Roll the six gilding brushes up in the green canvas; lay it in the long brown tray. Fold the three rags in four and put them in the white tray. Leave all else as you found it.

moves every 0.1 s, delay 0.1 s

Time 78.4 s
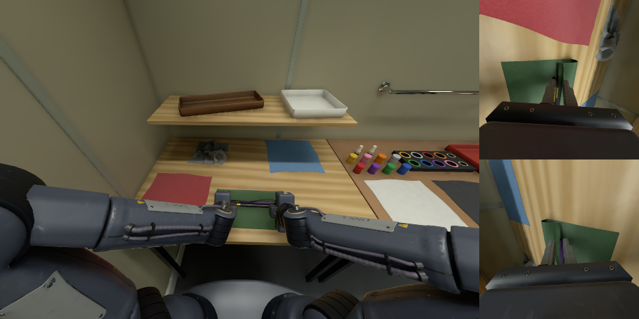C543 R534627335500571571497571429014e579534255 L487627337500571571503429571015e436532270 E500542

hold
hold
hold
hold
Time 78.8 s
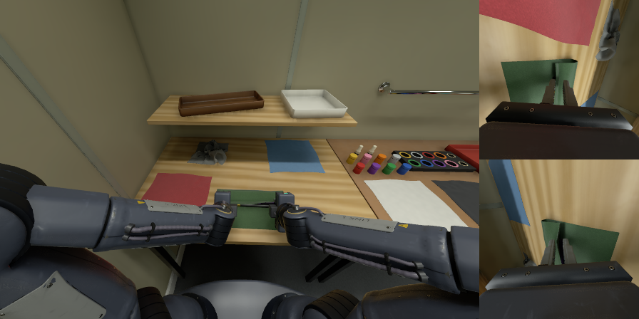C543 R534627335500571571497571429014e579534255 L487627337500571571503429571015e436532270 E500542

hold
R500499497 L500499497
R500499495499500500500 L500499495499500500500
R500498493498500500500 L500498492498500500500
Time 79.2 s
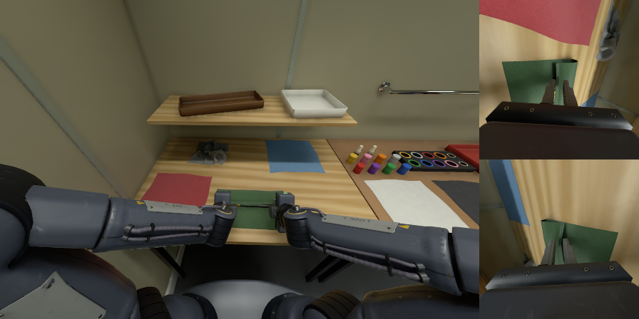C543 R534627335500571571497571429014e579534255 L487627336500571571503429571015e436532270 E500542

R499497491498500500500 L500497491498500500500
R500496491498500500500 L500496491498500500500
R500495493497500499500 L500495493497500500500
R500493495494500500500 L500494495494500500500
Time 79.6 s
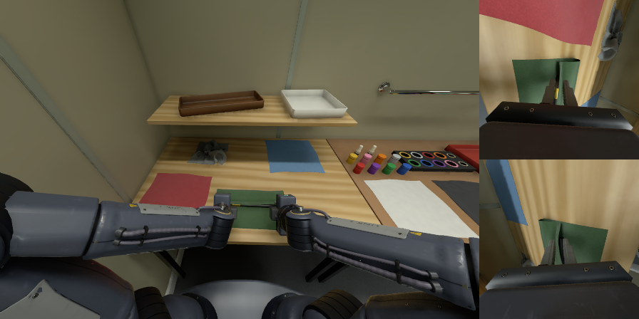C543 R534625331500574568498568426014e581535250 L487626332499574568503432574015e433532267 E500542

R500493497491500500500 L499493497491500500500
R500492498490500500500 L500492498490500500500
R500492499490500500500 L500491499490500500500
R500492499492500500500 L500492499492500500500
